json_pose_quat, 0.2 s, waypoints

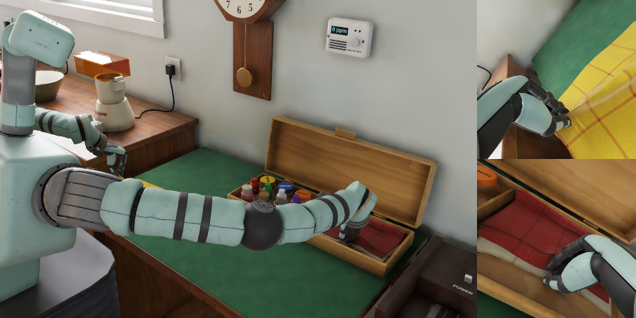R 666 -449 22, -11 30 -95, 99 -6 -13, 7, tips 13 30 104, 18 49 105, 4 49 105. L 427 209 68, 0 0 -100, -100 -2 0, 0, tips 14 -29 104, 18 -40 105, 3 -38 105. Base. Camera -225 -896 733, 66 61 -45, 68 -73 0
{"right": {"position": [0.666, -0.449, 0.022], "rotation": [0.148, -0.726, -0.668, -0.063], "gripper": 0.007, "thumb": [0.013, 0.030, 0.104], "index": [0.018, 0.049, 0.105], "middle": [0.004, 0.049, 0.105]}, "left": {"position": [0.427, 0.209, 0.068], "rotation": [0.001, -0.716, 0.698, -0.001], "gripper": 0.000, "thumb": [0.014, -0.029, 0.104], "index": [0.018, -0.040, 0.105], "middle": [0.003, -0.038, 0.105]}, "base": [0.000, 0.000, 0.000]}

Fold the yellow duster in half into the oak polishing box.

{"right": {"position": [0.658, -0.449, 0.021], "rotation": [0.161, -0.727, -0.665, -0.051], "gripper": 0.008, "thumb": [0.014, 0.029, 0.104], "index": [0.018, 0.050, 0.105], "middle": [0.003, 0.051, 0.106]}, "left": {"position": [0.427, 0.209, 0.067], "rotation": [0.001, -0.716, 0.698, -0.002], "thumb": [0.017, -0.062, 0.087], "index": [0.014, -0.017, 0.092], "middle": [0.005, -0.026, 0.098]}}
